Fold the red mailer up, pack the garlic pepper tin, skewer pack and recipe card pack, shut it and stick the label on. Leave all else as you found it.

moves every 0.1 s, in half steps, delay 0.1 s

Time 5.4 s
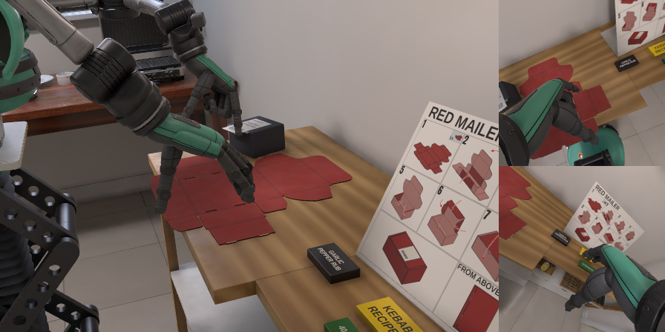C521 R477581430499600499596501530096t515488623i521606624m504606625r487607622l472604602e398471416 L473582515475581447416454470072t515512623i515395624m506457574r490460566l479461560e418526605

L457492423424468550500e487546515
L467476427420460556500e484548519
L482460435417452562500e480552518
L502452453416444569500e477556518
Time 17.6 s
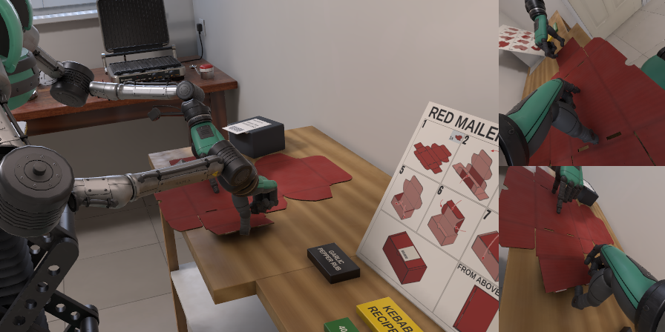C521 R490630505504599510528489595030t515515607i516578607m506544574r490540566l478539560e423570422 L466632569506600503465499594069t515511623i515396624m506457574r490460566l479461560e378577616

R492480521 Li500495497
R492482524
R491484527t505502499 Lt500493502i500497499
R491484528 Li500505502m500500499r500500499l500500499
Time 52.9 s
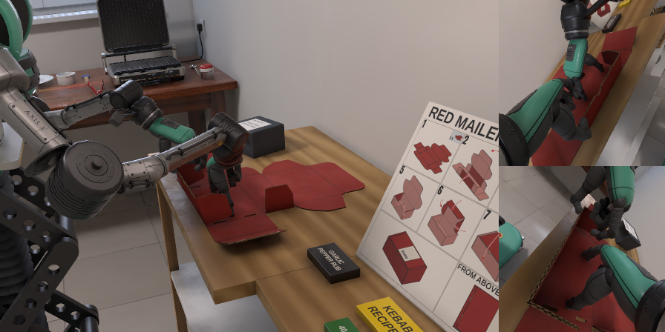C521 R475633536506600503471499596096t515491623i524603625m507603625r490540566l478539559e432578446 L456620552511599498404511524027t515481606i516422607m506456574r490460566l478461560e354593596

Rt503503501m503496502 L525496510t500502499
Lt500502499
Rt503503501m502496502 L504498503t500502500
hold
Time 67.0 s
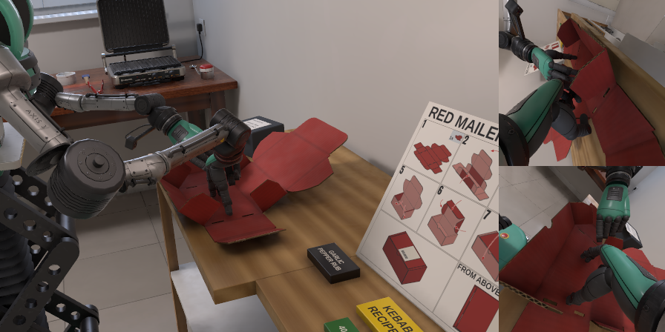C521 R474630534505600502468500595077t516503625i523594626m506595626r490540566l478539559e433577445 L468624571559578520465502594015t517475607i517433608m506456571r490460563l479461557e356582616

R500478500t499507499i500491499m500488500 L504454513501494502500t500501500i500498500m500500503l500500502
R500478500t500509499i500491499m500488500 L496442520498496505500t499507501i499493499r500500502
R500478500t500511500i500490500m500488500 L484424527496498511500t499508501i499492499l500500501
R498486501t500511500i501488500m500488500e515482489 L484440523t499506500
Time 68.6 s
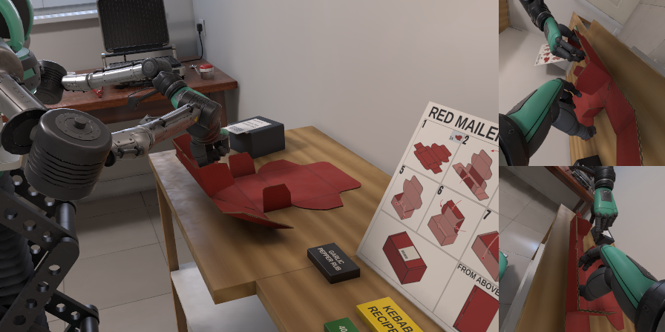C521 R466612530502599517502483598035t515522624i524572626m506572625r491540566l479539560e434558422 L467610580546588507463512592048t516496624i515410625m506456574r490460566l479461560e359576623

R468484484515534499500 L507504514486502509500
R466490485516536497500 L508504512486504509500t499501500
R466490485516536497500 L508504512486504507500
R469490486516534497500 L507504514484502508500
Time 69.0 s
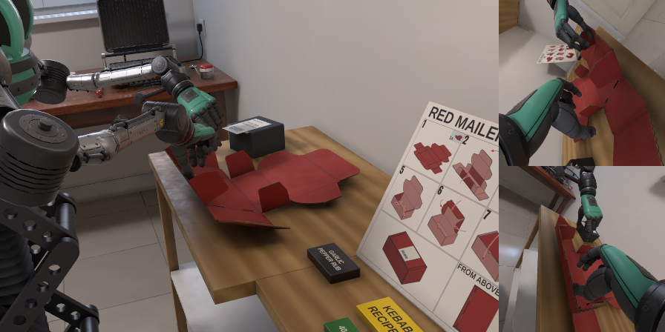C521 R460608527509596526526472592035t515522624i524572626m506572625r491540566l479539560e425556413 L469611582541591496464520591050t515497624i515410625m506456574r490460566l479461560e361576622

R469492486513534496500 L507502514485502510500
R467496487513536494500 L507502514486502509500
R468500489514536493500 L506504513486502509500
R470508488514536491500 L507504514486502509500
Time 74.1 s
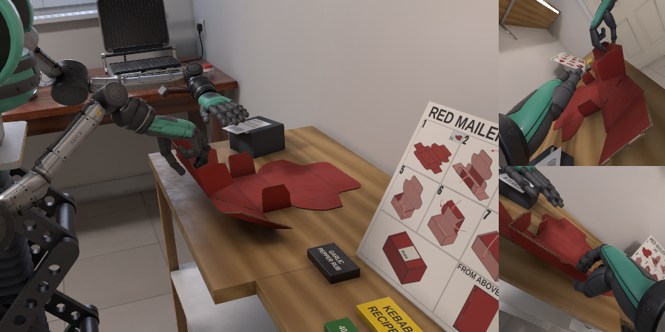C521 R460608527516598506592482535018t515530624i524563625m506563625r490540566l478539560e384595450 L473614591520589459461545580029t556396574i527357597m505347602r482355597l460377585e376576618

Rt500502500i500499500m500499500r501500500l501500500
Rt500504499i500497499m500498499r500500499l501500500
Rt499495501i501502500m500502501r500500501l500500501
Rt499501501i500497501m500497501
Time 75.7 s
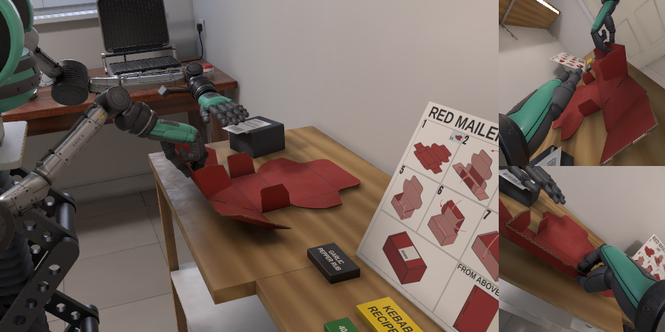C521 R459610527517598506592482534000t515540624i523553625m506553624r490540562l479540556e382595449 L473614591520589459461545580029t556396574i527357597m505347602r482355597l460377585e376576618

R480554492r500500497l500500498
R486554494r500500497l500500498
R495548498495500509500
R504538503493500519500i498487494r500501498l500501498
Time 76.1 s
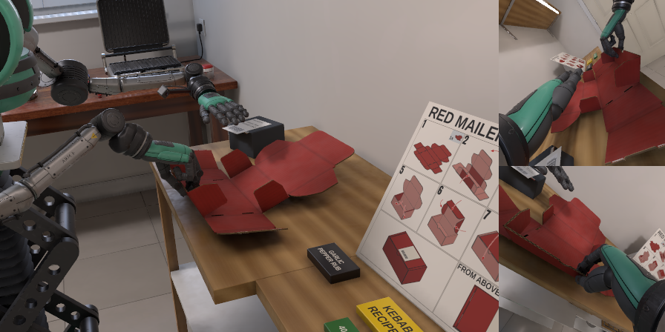C521 R456621526516599505592483535000t515540624i522553625m507553624r490540559l479540553e378594445 L473614591520589459462545580029t556396574i527357597m505347602r482355597l460377585e376576618

R513522505490502529500
R516512506488500535500e559514545
R517506507487500537500r499501498l500501498e579510540
R519506507486500540500e587502534
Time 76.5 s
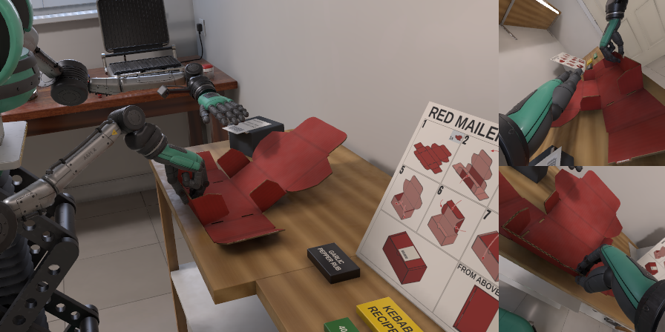C521 R458623527495600498594506535000t515539624i523552625m507553624r490541557l478541552e389596453 L473614591521589460462545580029t556396574i527357597m505347602r482355597l460377585e376576618

R520508508486500540500e589494533
R515508508486498536500t504527487i498489495r500502499e577490527
R506508504491498522500e545494516
R501508502496500511500
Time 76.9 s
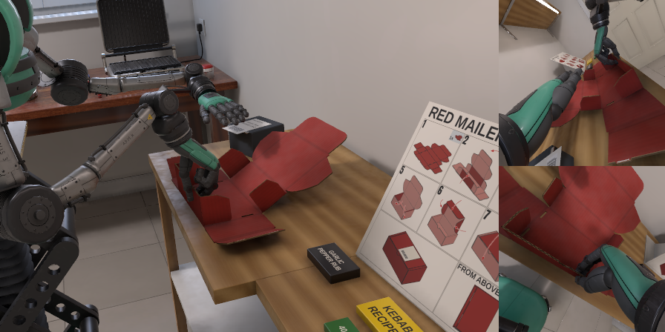C521 R461623527473596489590529534000t515539624i523552625m507553624r490543556l478542550e404595459 L473614591520589460461545580029t556396574i527357597m505347602r482355597l460377585e376576617

hold
hold
R508506507501502502500e517496498 L522524509500502500500
R520506515501504502500e533492500 L544548514500506500500
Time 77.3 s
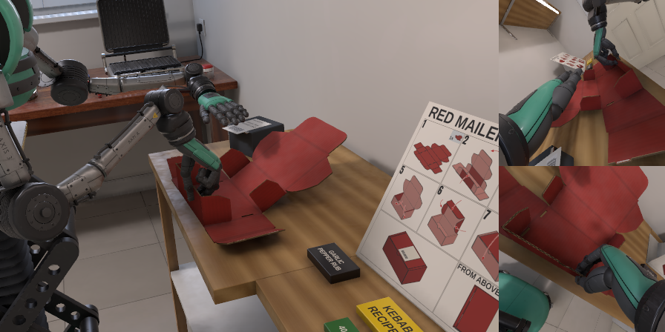C521 R461623528472596490590530533000t515539624i523552625m507552624r490543556l478542550e405594459 L474616592520589459462545581030t556396574i527357597m505347602r482355597l460377585e378576617

R529504519500506500500e536490510 L554558516500508500500
R531504518498506501500 L552556515501508502500
R521504512 L534538510
R509504505500502500500
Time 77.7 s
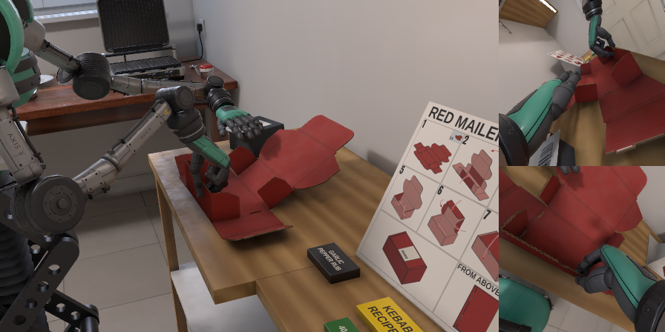C521 R466624531471595490591530530000t515539624i523552625m507552624r490543556l478542550e411593462 L484626594517589458466546582029t556396574i527357597m505347602r482355597l460377585e397569609

L501504502502500499500
hold
hold
hold
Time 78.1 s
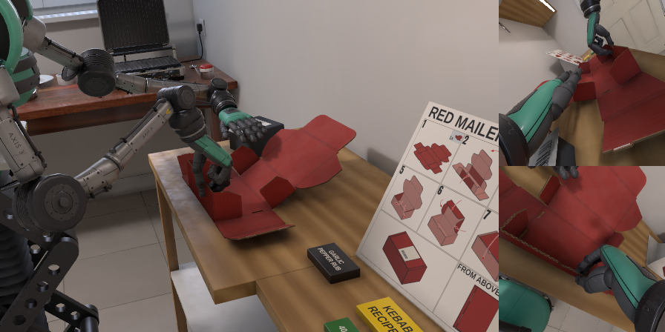C521 R466623531472596491591529529000t515539624i523552625m507553624r490543556l478542550e411593462 L484627594518589458466545583030t556396574i527357597m505347602r482355597l460377585e397569609

hold
R500506500501496502500 L484506508512494506500
R500508500501492502500 L471512514520492508500
Ri498490496m498490495 L475524508514494506500
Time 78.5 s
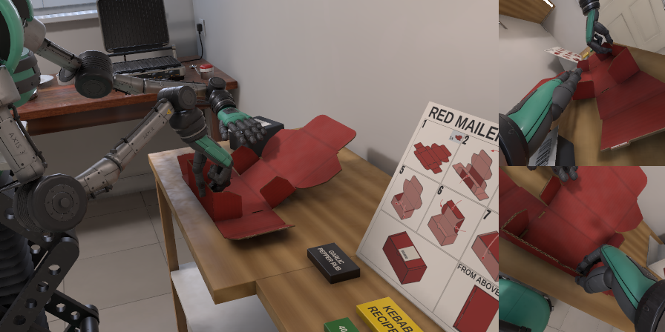C521 R467624532472595491590530532000t515539624i523552625m507552624r490543556l478542550e411593461 L481628596516592465462538584029t556396574i527357597m504347602r482355597l460377585e391572612

R500508500498498501500 L489532496
L485528487497498499500
L473516484494500496500
Rt504528487m499491496 L461512483489500496500
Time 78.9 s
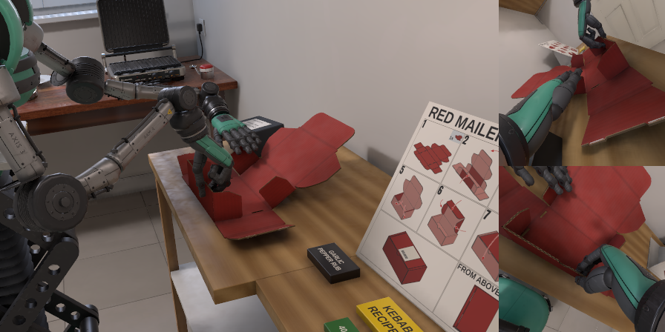C521 R467624532472595490590530533000t515539624i523551625m506552624r490543556l478542550e411593461 L477632594517592465461539584031t556396574i527357597m503345600r482355597l460377585e386575612

L462516481486500494500
L465522479483500493500m502503504
L466524476481502493500m502504504
L466526474481502493500m502504505
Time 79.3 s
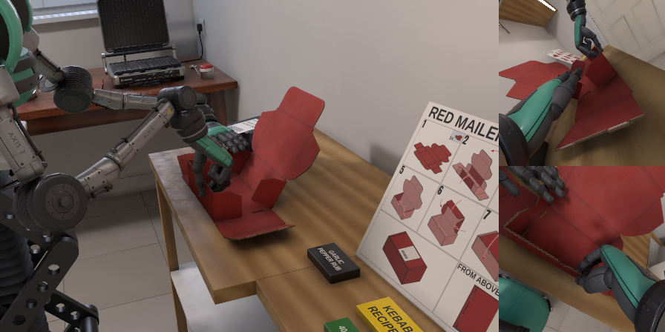C521 R467624532472595490590530532000t514539624i523552625m506552624r490543556l478542550e411593461 L470635589522586454464551578030t556396574i527357597m504345600r482353594l460377585e378580610

L467526478486500494500m501504504
L478520486492500497500
hold
Lm500499500r501506507
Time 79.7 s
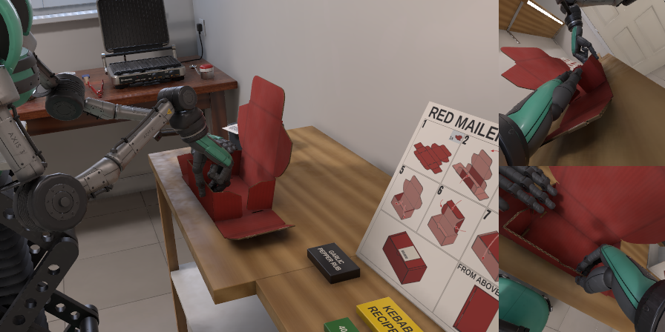C521 R467624532472595490590530532000t514539624i523552625m506552624r490543556l478542550e411593461 L465637586526581448466558574028t556396574i527357597m505349604r481351592l460377585e375583608

Lm500498498r502506508
L499508498r502507509
L495514494498500496500m499500499
L489520487497500490500
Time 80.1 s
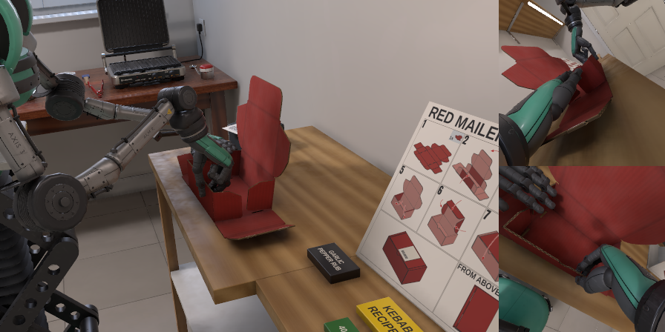C521 R467624532472595490590530533000t514539624i523552625m506552624r490543556l478542550e411593461 L465637586527581447467559573029t556396574i527357597m505347602r483352593l460377585e374584608

L488522484500500487500r501508509
L490520485502500486500r501508510
L494518487504502489500r500509510
L497518490505502496500
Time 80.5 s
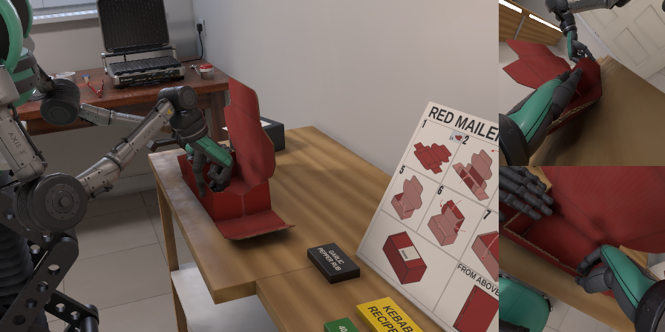C521 R467624532472595490590530533000t514539624i523552625m506552624r490543556l478542550e411593461 L464639583536577447473563573030t556396574i523355595m504347602r482354596l460377585e371586606

Ri498491496m499492496 L498516492r501506507
Li504503503r500507507
Li505503504
Li505503504r500508508
Rt503522491i499493497m500495498 Li506503504
Rt501508497i500498499m500498499
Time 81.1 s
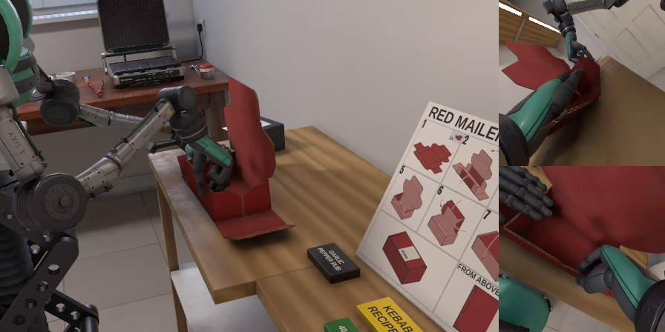C521 R466624532472595490590530533000t514539624i523552625m505552624r490543556l478542550e411593461 L464639583536577447474563573030t556396574i522355594m504347602r483356598l460377585e372586606

R501506497t500499500i500501500m500501500 Li507504505
Rt500499500 Li507505505
R502504499t500499500i500502500m500503500 Li508505506r499506506
R502500499t500499499i500503500m500503500 Li508506507
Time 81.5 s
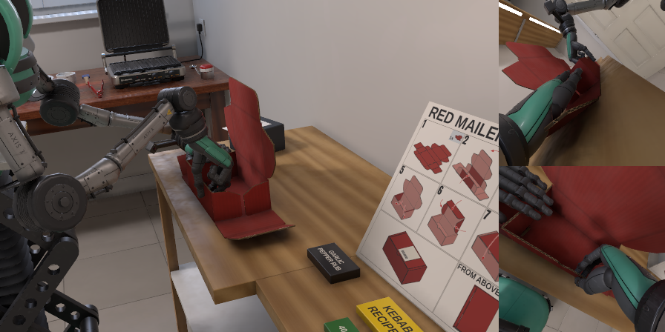C521 R466624531472595490590530532003t514535624i523553625m505553624r490543556l478542550e411593461 L464639583536576446474563573030t556396574i525355594m504347602r483356598l460377585e371586606

Rt500496499i500508500m500506500r500499501l500499501 Li508506507
R502496499t501492500i500510501m501509501r500499502l501497503
R500492500t501492500m501508501r500498506l500499504 Li507507508r500505506
R500466500t501496501r500499504l501498504 Li506508508
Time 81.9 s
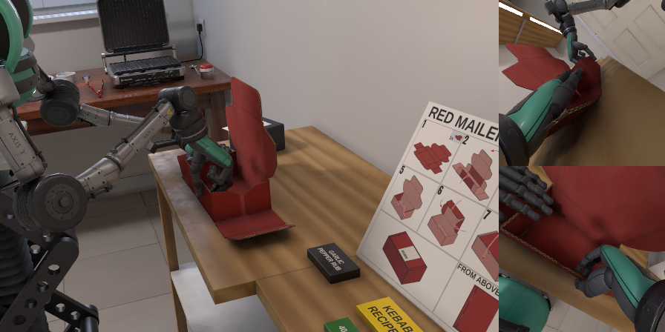C521 R466623531472595490590530532019t515529624i523562625m505562625r490542558l478540553e411593461 L464639583536576446474564572031t556396574i527354593m504347602r482356598l460377585e371586606

R502440499502498499500i501503500m501504501r500497504l500499505 Li506508509r500505505
R505438491504492494500t500495501i501508500m501508501r500498504 Li506509509r500505505
R506452484506486490500t500489500i501513500m500513500l500500503 Li505509509
R507470472509478487500t500484500i500517500m500516500l501500502 Li505510510
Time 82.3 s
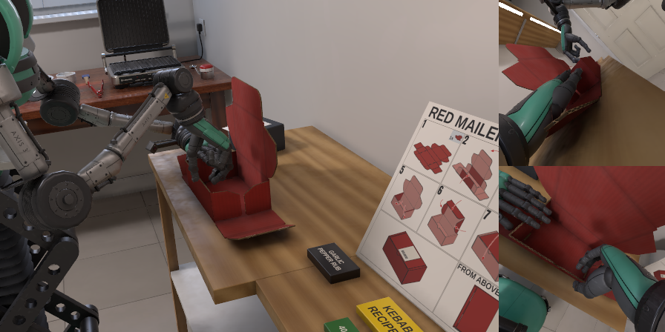C521 R467612530476597491589526538032t515523625i524570626m506571626r490539564l478539558e413592460 L464639583536576446473564572030t556396574i528356595m504347602r482356598l460377585e372586606

R510480466514472482500t500482500i500518500m500517500r500501501 Li505509509r500504505
R511486464515470480500t500485500i500515500m500515500r500501501 Li505509509
R511486464515470480500r500501501 Li505510509r500504505
R511486464515470480500r500501501 Li504510510
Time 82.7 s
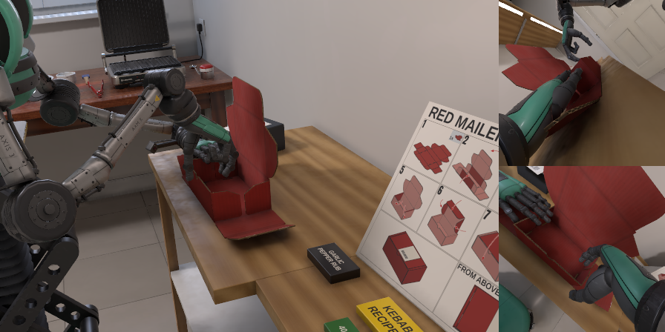C521 R469609523490599497581510557070t515505625i524590626m506590626r490540565l479539559e409591447 L464639583536576446473564572029t556396574i527357597m504347602r482355597l460377585e372586606

R510486464515468480500 Li504510510r500504505
R511486464515470480500r500500501 Lr500503504
R511486464514470482500
R511488464514470482500 Li505509509r501506506
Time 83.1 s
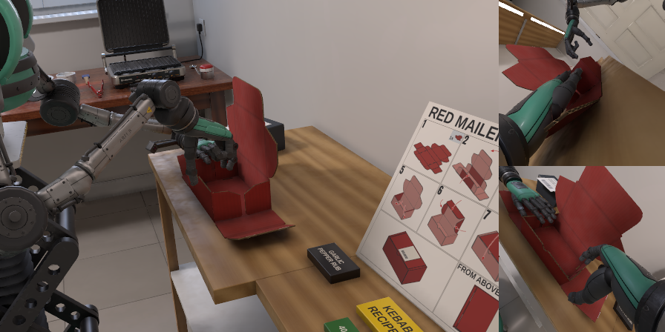C521 R472606516504600507567492574073t515503625i524591626m506591625r490540566l479539559e404587433 L464639583536576446473564572029t556396574i526358598m504347602r482354596l460377585e372586606

R513492463515468484500 Li505508508r501506507
R520504464515466489500 Lr501505506
R528516466515464495500 L495520494i505507508
R534522468514464498500 Lr500505505
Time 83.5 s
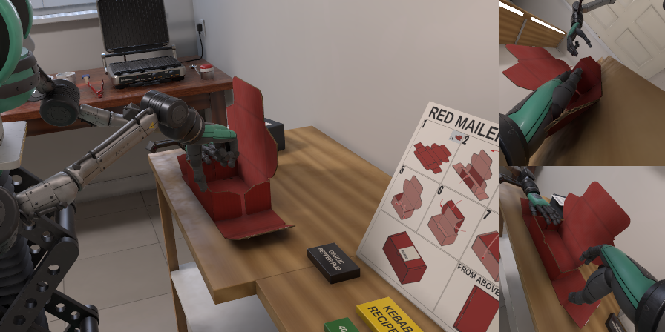C521 R476606509509598519546479586073t515503625i524591626m506591625r490540566l479539559e403580422 L464639583536576446473564572029t556396574i526357597m504347602r483354596l460377585e372586606

R534520468513464500500 Li506507507
R532520469513464500500 Li506507507r500506506
R532520469514464498500 L496522495507502501500i506507507r500507506
R532522469514462498500 Li506507507r499505504
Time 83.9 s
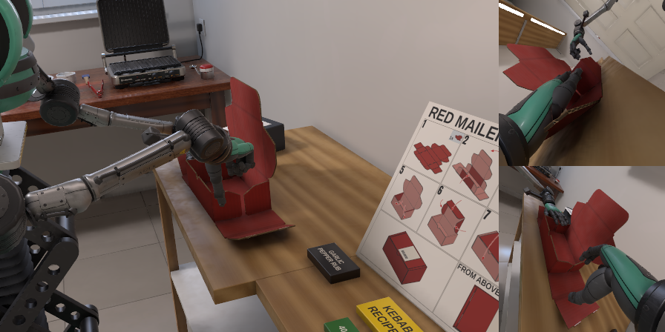C521 R482610503503595530523470593073t515503625i524591626m506591625r490540566l479539559e408577421 L464638583536576446474564572029t556396574i527357597m504347602r484355598l460377585e372586606

R532522469514462498500 Lr498505504
R533522471514462498500 L496524495r498504503
R533522471513464498500 Lr497503502
R533522471513464498500 Lr497503501
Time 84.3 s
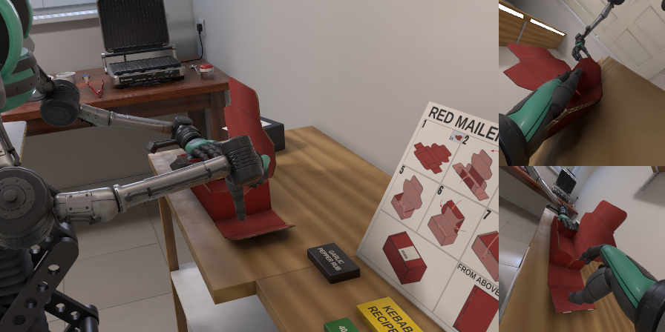C521 R488614497495591540498460592073t515503625i524591626m506591625r490540566l479539559e417578427 L464638583537576446475564572029t556396574i527357597m504347602r484355598l460377585e372586606

R534522470513464498500 Li506507507r496502500
R533522471513462498500 Lr498501499
R531526472512466497500 Lr499503501
R519544484508478498500 Li504508507r501503502
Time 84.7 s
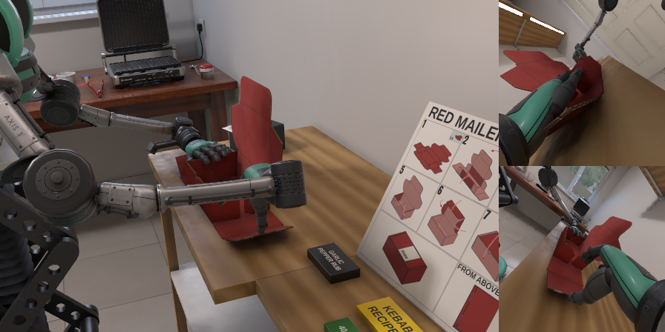C521 R494619491485587547474451583073t515503625i524591626m506591625r490540566l479539559e432574437 L464639583536576446473564572030t556396574i528356596m504347602r480354594l460377585e372586605

R505558502502490499500 Lr502503503
R492544526 Lr502502503
R485512543 Lr502502504
R483472548499502498500 Li503506507r503503505
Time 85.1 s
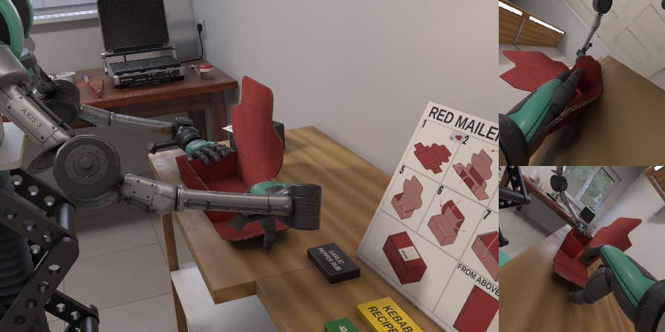C521 R493626495483587547470450581073t515503625i524591626m506591625r490540566l479539559e434575443 L464640583536576446473563573029t556396574i528358597m504347602r480354594l460377585e371586605

R483438544500502496500
R482420542502506490500 Lr503504506
R480420545502510486500 Lr502505506
R477428553504512480500 Lr502505506
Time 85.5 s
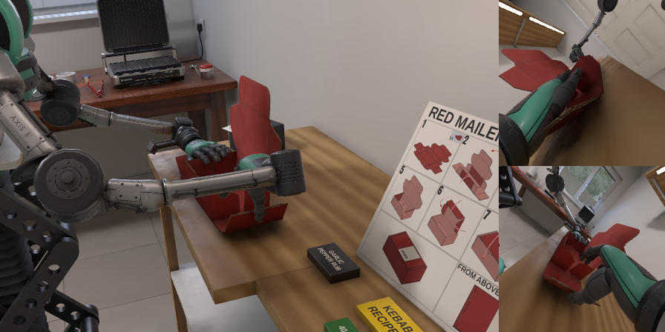C521 R490612504491588547470452583074t514502625i524591626m506591625r490540566l479539559e427578437 L464639583536576446474564572030t556396574i528356596m504347602r482353595l460377585e372586605

R474436561505512478500 Li502508509r501504505
R469446570508512479500t501502500 L496516495r501503504
R473458564508510480500t501500500i500499500m500497500 Lr501503505
R498478510507510483500i500497500m500495500 Lr501505506
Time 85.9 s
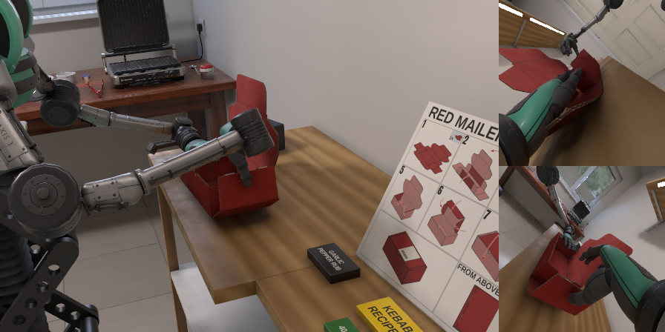C521 R485601518509586551470454583075t515501624i524591626m506591625r490540566l479539559e420581435 L464639583536576446474564572030t556396574i526356597m504347602r483353595l460377585e372586605

R527498445506508486500i500494500m500493500 Lr501506508
R544510408505508487500i500490500 Li503507507r501508508
R546514402506506488500i500496500m500495500 Lr500506507
R543518404504506489500i500496500m500496500 Lr500508508
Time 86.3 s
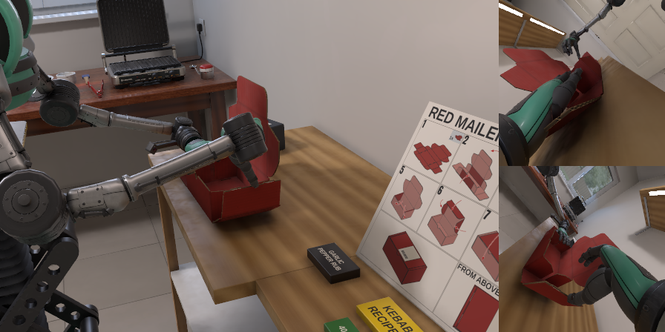C521 R492601503520582553470453583067t515501624i524582626m506583625r490540566l479539559e417580430 L464639582536576446474564573029t556396574i526358598m504347602r483354596l460377585e371586605

R538526404504506489500t500506501i500499500 Li504506506
R534540408504508485500t500517500i499493499m500494498r500501498l500501498e489494481
R528548420505510482500t500504500i500496500m500495500r499500500l500500501 Lr500506507
R519534451503508488500t500505499i500495500m500495500l500500501 Lr499507508
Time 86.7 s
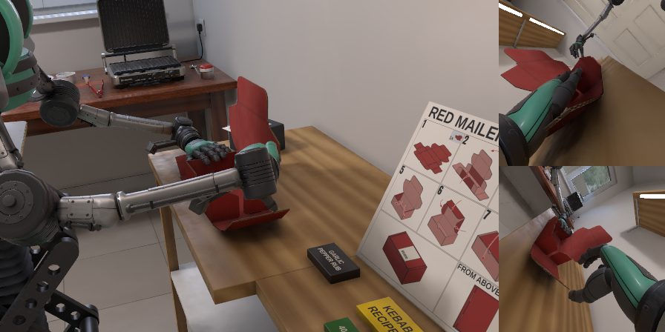C521 R499608484531577555470453583051t515512625i523577625m506577624r490540565l479539558e414579427 L464639582536576446474564573029t556396574i526358598m504347602r483355597l460377585e371586605

Rt500503499r500500501 Lr499507508
R503502501t500506500 Li504505505r499507508
Rt500505500 Li505505505
Rt500501500i500499500
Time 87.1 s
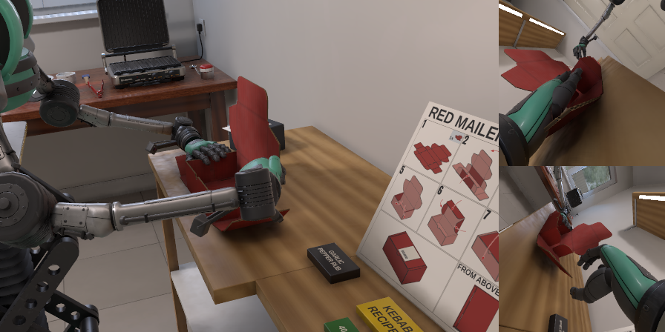C521 R501610482533577555470453583045t515515624i524575626m506575625r490540566l479539560e414580427 L464639582536576446474564573029t556396574i526358598m504347602r483354596l460377585e371586605

Rt500513499i499493499m500494499r500500498l500500499 Li505505505
Rt500502500i500499500m501500500r499500500l501500500 Li505504505
R504500503t500506500i500498500m500498500r500500499
Rt500497500i501504500m500503500r500500501 Li505505505
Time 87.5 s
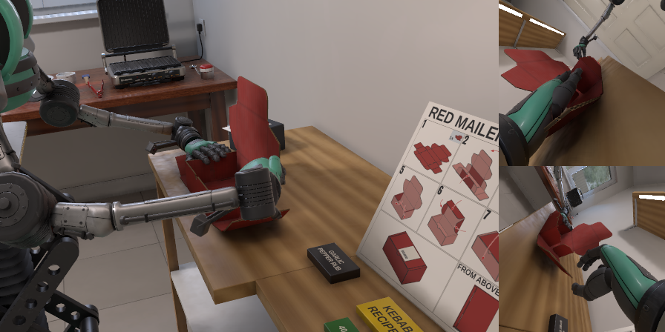C521 R501610482533577555470453583037t515521624i523573625m507573625r490540565l479539559e414580427 L464639582536576446474564573030t556396574i527355595m504347602r483354596l460377585e371586605

Rm500502500 Li505505505r499508508
R500502500 Li505505505
Ri500501500 Li504506506r499509509
hold
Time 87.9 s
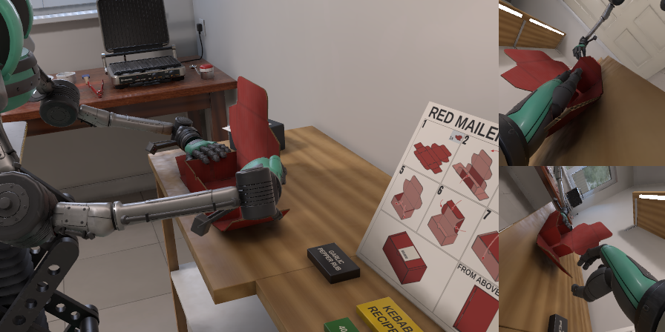C521 R501610482533577555470453583041t515519624i524575625m506575625r490540566l479539560e414580427 L464639582536576446475564573030t556396574i527356596m504347602r482355597l460377585e371586605

R501518497503500501500t500505500i500496500m500496500
R499548489505500502500
R497574488508500503500t500506500i500491500m500491500
R496582497511500504500i500496500m500496500
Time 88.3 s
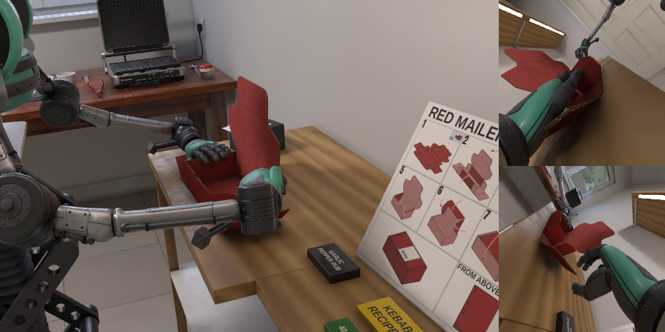C521 R500618481533575558470450582032t515524624i524570625m506570625r490540566l479539560e414581430 L464639582536576446474564573029t556396574i527357597m504347602r482355597l460377585e371586605

R492566520512500506500t500503500i500496500m500496500
R485534547508500503500t500503500i500497500m500497500 Li503505506
R479514568505500502500
R475508577i499499500m500499500
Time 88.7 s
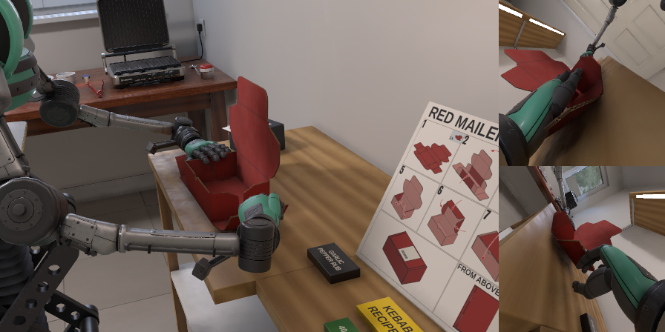C521 R497627489531572563471444578023t516527624i524565625m506565625r490540566l479539560e413585436 L464639582537576446475564573030t556396574i527355596m504347602r482355597l460377585e371586605

R476502574503500501500t500512497i499495498m500495498r500500498l500501498
R477490569t501520494i498490497m499491497r500500497l500500497e476512509 Li503507507
R479472563t502520493i499490497m499491496r500500497
R479458559501500502500t501511497i499494499m500496499r500500497l501500497
